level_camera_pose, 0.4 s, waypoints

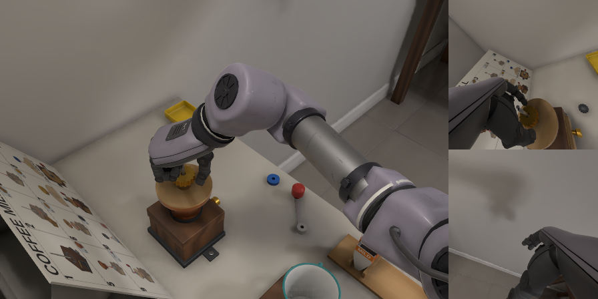R 562 285 1010, 0 100 0, -52 0 85, 96, tips 15 -12 123, 26 105 124, 5 106 125, -16 106 122, -40 102 103. L -61 518 462, 1 100 1, 97 -1 -26, 30, tips 15 -16 124, 23 -77 126, 5 -44 74, -11 -40 66, -27 -38 59. Base. Camera 1455, 1 70 71, 100 -2 0
R640571503500600500448500585096t500500500i500500500m500500500r500500500l500500500 L485629365501600501597499474030t500500500i500500500m500500500r500500500l500500500 B500500500

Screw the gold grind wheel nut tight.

L486630366500600500584500554030t500499500i500499500r500500499l500500499
